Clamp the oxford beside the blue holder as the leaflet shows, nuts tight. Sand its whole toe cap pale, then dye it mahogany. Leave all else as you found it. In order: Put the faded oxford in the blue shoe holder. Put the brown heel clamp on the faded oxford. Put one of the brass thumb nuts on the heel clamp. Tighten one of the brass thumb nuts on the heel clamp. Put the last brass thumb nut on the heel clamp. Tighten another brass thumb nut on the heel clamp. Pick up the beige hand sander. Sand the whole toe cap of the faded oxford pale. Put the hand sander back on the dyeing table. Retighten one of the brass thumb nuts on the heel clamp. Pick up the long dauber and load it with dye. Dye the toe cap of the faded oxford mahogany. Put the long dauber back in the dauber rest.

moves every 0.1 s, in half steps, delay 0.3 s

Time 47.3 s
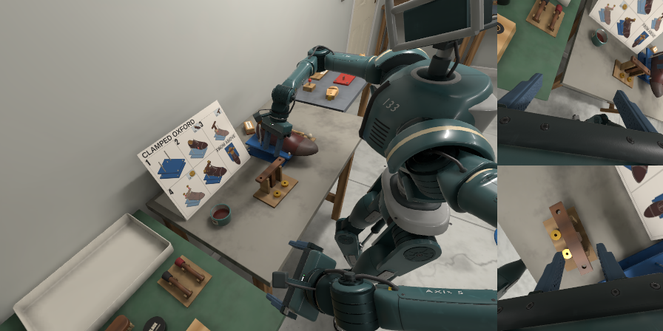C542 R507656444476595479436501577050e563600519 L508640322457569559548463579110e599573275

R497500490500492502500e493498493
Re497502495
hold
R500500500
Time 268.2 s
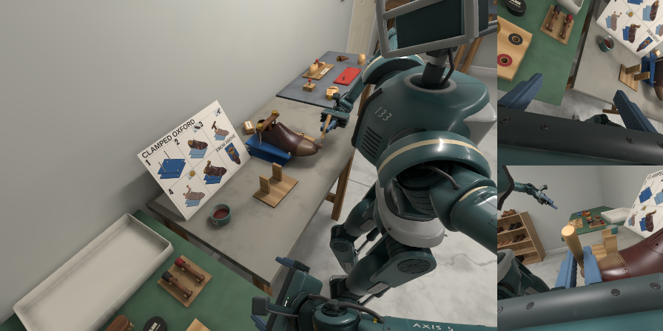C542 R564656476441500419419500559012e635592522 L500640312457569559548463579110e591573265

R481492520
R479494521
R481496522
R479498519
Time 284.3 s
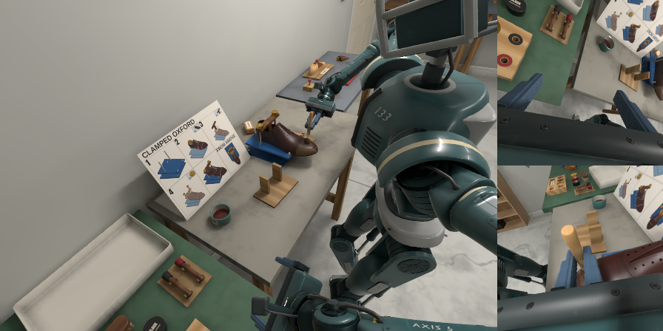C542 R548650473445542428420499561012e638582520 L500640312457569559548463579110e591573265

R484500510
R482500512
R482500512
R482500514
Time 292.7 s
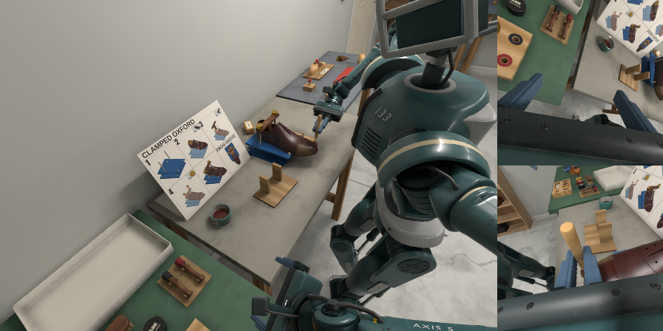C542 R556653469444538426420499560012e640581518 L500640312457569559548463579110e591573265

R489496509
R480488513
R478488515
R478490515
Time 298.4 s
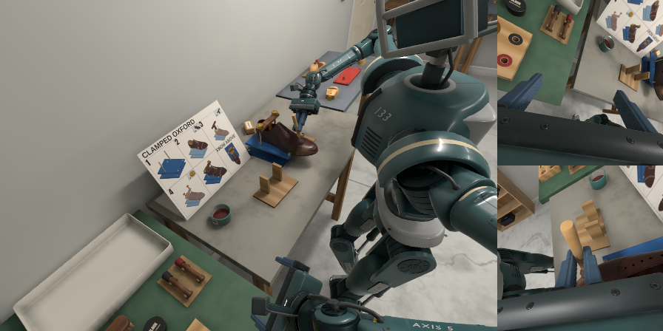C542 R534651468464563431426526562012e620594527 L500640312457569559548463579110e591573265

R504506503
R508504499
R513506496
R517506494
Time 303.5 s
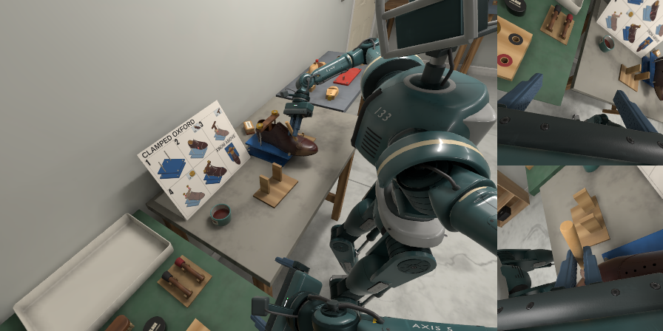C542 R531654467470569434430531565012e617600527 L500640312458569559548463579110e591573265

R508508503e507534495 Le498496502
Re509546491
Re510560485
Re509570481
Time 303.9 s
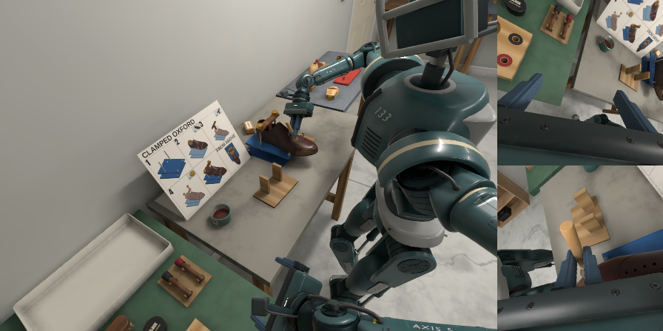C542 R531654467470569434431532565012e618604527 L500640312458569559548462579110e591574265

Re506578475
Re502582470
Re497584463
Re492582458
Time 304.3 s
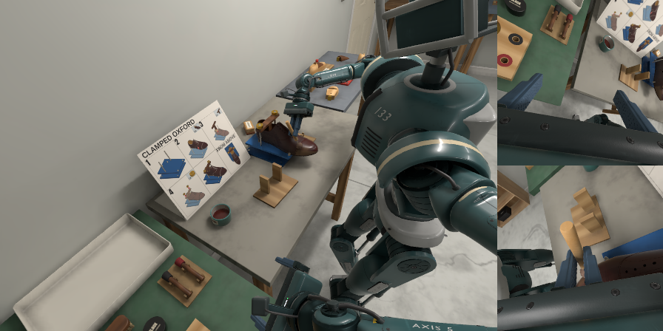C542 R531654467471570434431532565012e620616524 L500640312458569559548463579110e591573265

R504508501e488578456
Re490550468
hold
hold
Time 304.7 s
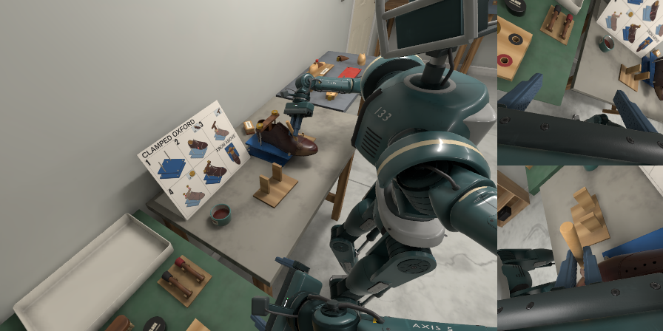C542 R532654467471570434431532565012e620634516 L500640312457569559548463579110e591573265

hold
R512510500502498498500
R521514497503496496500
R525516493
R527516494
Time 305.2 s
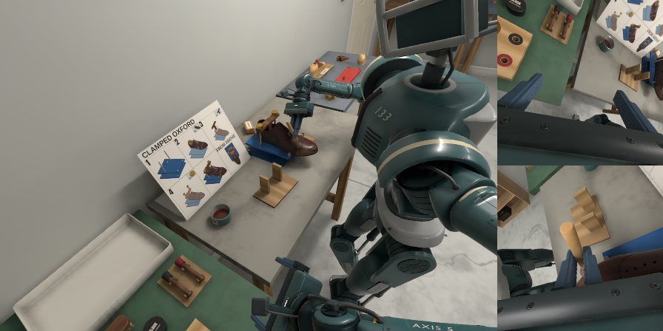C542 R532654467471570434431532565012e619640512 L500640312457569559548463579110e591573265

R525516495
R523516495
R510512499
R499510506
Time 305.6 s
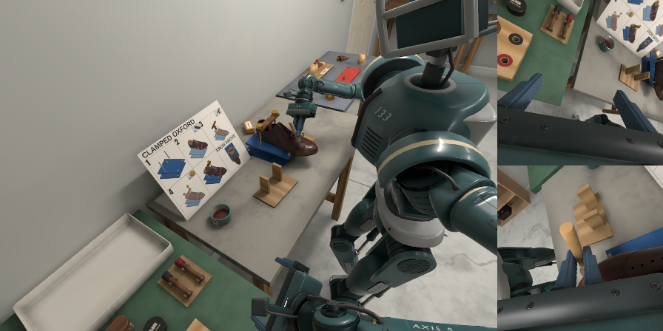C542 R535655466471569434430532564012e622640511 L500640312457569559548463579110e591573265

R491508509
R486506510
R482504514506500503500
R480502513
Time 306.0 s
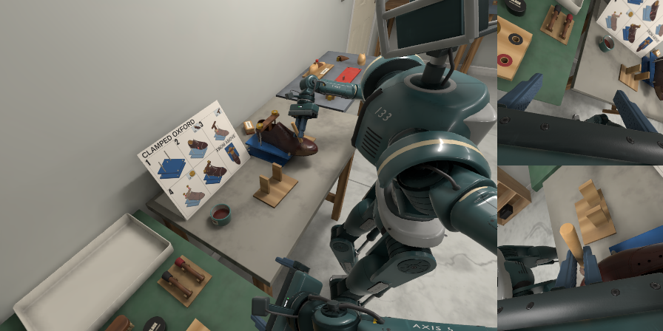C542 R536655465472569434431533564012e622640511 L500640312457569559548463579110e591573265

R478502515
R482504514
R495504509
R506506503
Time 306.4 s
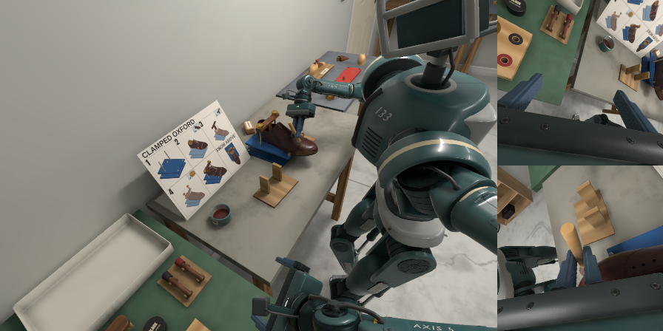C542 R533655467474570434431534564012e618639513 L500640312457569559548463579110e591573265

R512508500
R517510496
R521512495
R525512495
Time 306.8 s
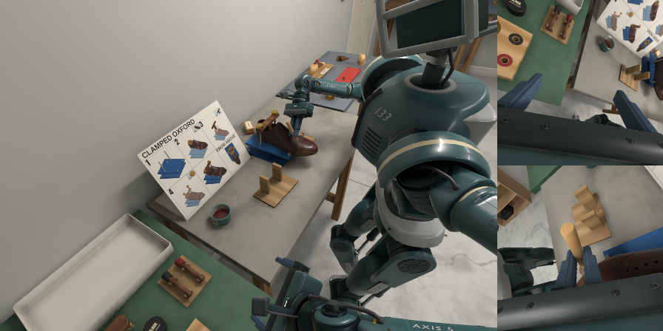C542 R532655467472570434431534564012e618639513 L500640312457569559548463579110e591573265

R525512495
R523514495
R508510499
R495506503
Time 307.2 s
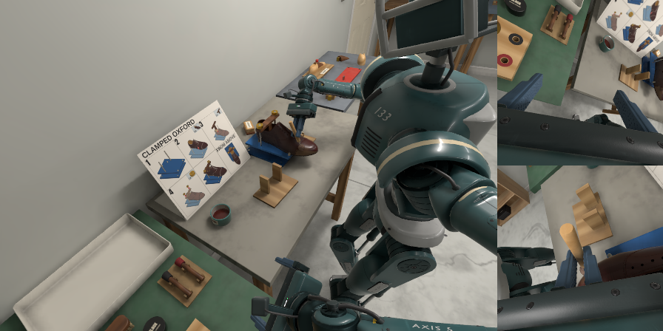C542 R535655466471570434430531564012e622640512 L500640312457569559548463579110e591573265

R487504508
R482502510
R482500510
R482500512
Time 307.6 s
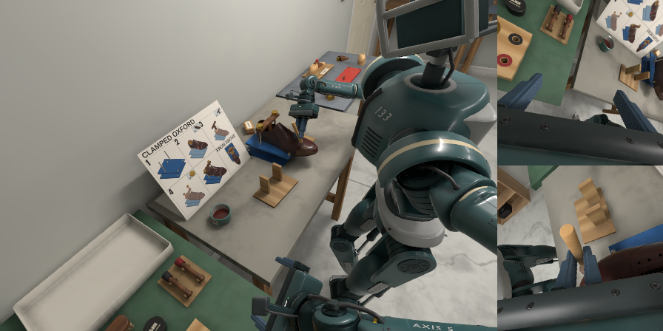C542 R537656466473570434431533564012e623639512 L500640312457569559548463579110e591573265

R482500514
R482502512
hold
R493504507
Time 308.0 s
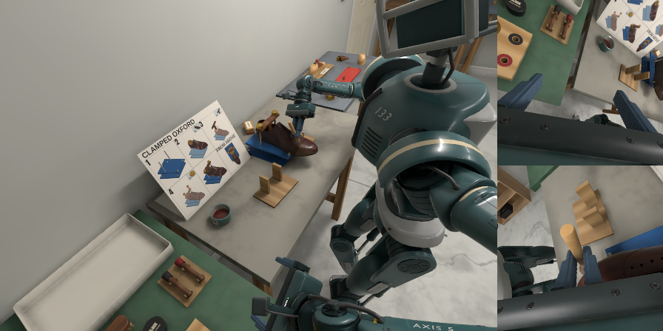C542 R533655467473570434431534564012e619639513 L500640312457569559548463579110e591573265

hold
R497504506
R499504504506500501500
R510506501511496495500
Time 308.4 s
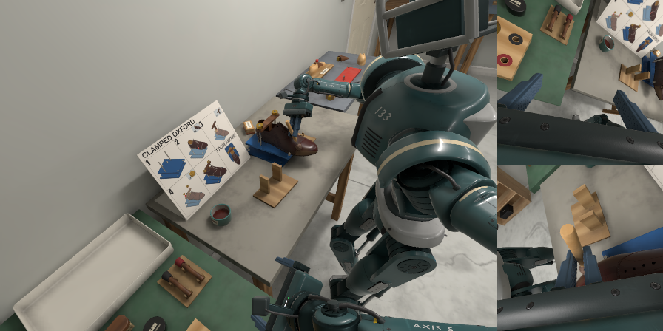C542 R531655468473570434431534564012e617639513 L500640312457569559548463579110e591573265

R520508499516492488500
R529510496514494488500
R533512493
R534514491
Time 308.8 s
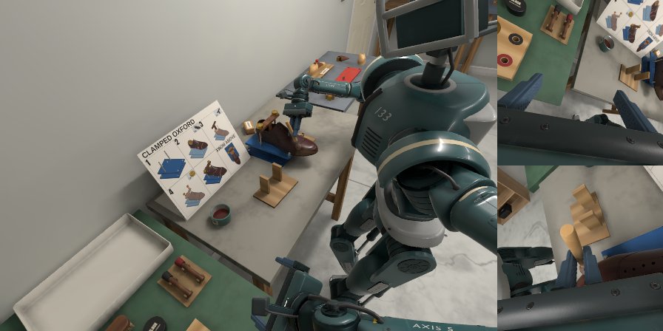C542 R532655467474572435431533564012e617638514 L500640312457569559548463579110e591573265

R531514492
R529514492
R529512494
R531512494
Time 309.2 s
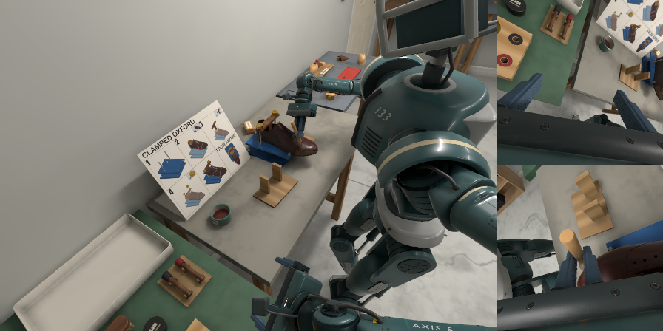C542 R537656466478576439431532565012e619636515 L500640312457569559548463579110e591573265

R531514496
R525512497502498498500
R524512499
R524514499
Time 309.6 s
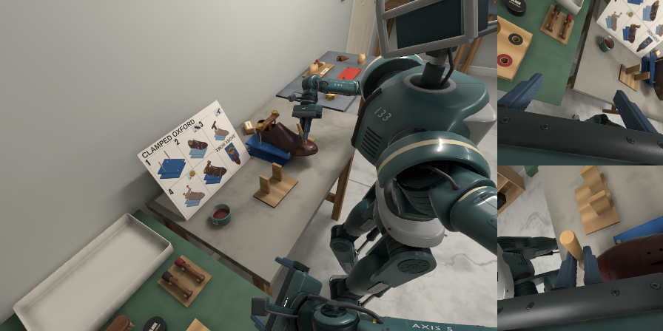C542 R542657464479576438431533564012e625636513 L500640312457569559548463579110e591573265

R520512499
R504504501
R487494504
R479490505
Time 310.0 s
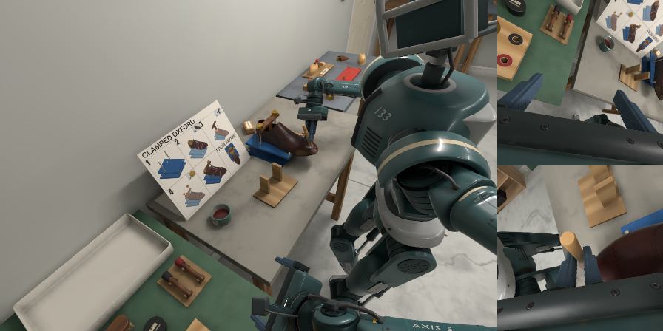C542 R547660464479576438431533564012e630636511 L500640312457569559548463579110e591573265

R477492507
R477492507
R475494509
R475496509
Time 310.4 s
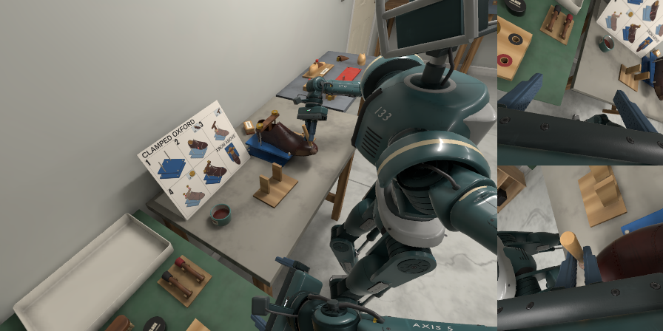C542 R546659464480576438431534564012e628636512 L500640312457569559548463579110e591573265

R474496511
R472496512
R470496512
R472496512
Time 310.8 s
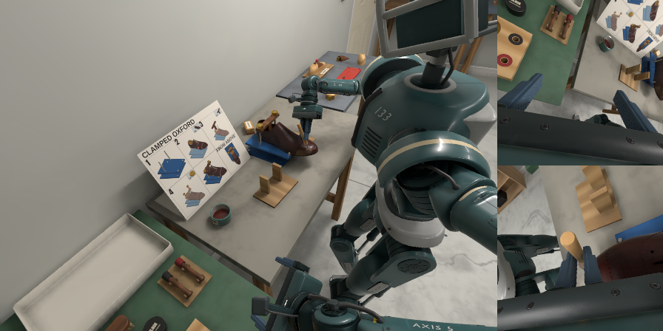C542 R542658464481576438431534564012e623635514 L500640312457569559548463579110e591573265

R474496512
R474498512
R478500511
R495502503
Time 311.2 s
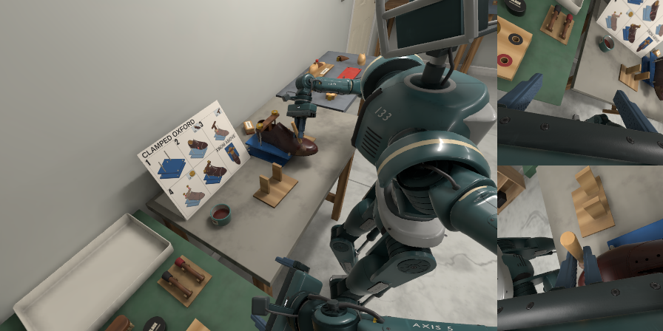C542 R536656466480576438431534564012e617635516 L500640312457569559548463579110e591573265

R513504494
R524506489
R528506490
R530508490
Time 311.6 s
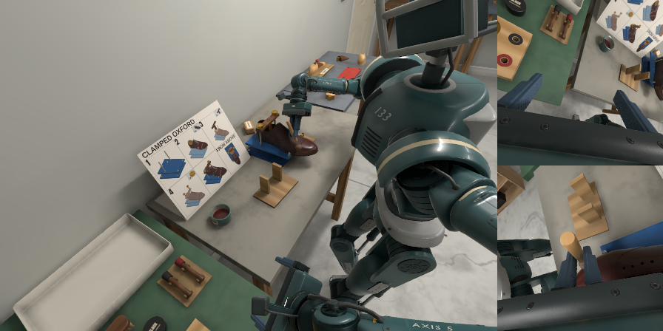C542 R532656468480576439431533564012e614635516 L500640312457569559548463579110e591573265

R529510492
R529510492
R529510494
R529510494
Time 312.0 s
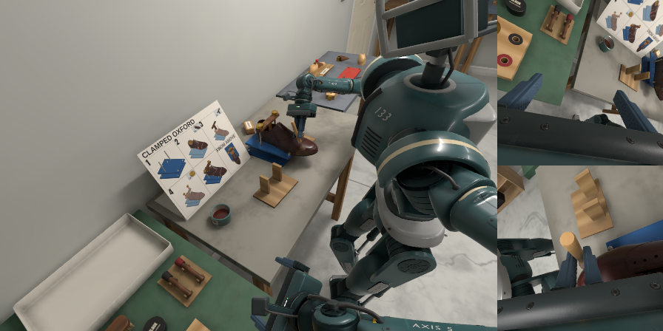C542 R538656466479576439430532564012e621634516 L500640312457569559548463579110e591573265

R529512496
R525512495
R523510497
R522512499
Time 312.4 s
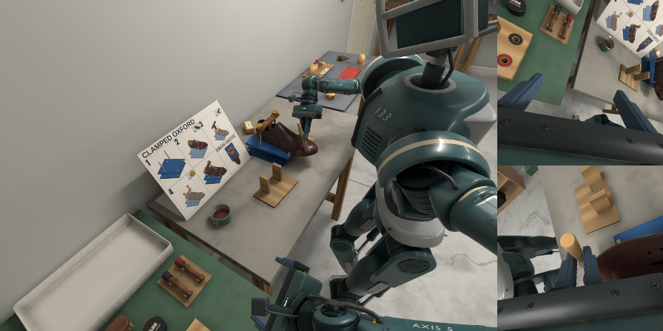C542 R542658465479576439431533564012e625634514 L500640312457569559548463579110e591573265

R520512499
R504502501
R488492502
R479490503
